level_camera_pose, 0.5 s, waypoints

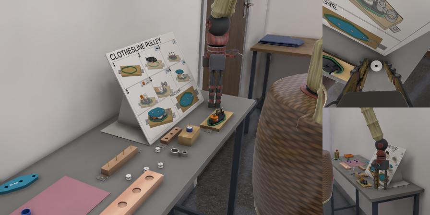R 197 464 1173, 0 100 -1, -2 1 100, 52. Camera 1264, 0 39 92, 100 0 0
R549616543500600499498501600052

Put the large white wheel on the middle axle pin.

R550615543500600499498501600032
